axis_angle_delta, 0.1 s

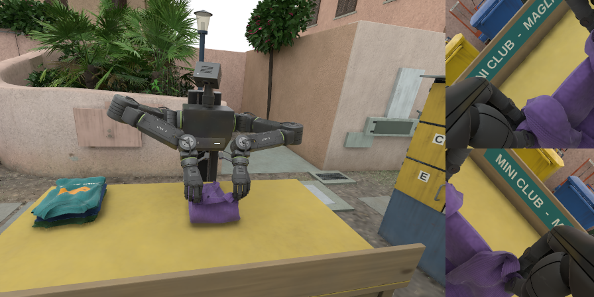R 563 -85 896, 7 1 -100, 98 17 7, 1, tips 13 32 104, 18 45 106, 4 46 106, -10 38 103, -23 40 92. L 561 63 897, 7 -1 -100, -98 17 -7, 2, tips 12 -31 105, 16 -46 106, 3 -45 107, -11 -38 103, -24 -40 92. Base. Camera 1245 -161 1329, -92 21 -32, 20 98 7

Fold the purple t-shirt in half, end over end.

right position: -1.0 0.6 0.7; rotation: -0.54 -0.84 0.05 0.7; gripper: 0.0; thumb: 0.5 3.6 -2.1; index: -0.3 -2.4 -1.2; middle: 0.0 -1.3 -0.7; ring: 0.0 0.0 0.0; little: 0.0 0.1 0.0
left position: -1.0 0.6 0.7; rotation: -0.47 -0.88 0.02 0.7; gripper: 0.0; thumb: 0.5 -3.1 -1.6; index: 0.0 1.9 -0.8; middle: 0.1 1.3 -0.7; little: 0.0 -0.1 0.0
base: -4.4 -0.4 0.6
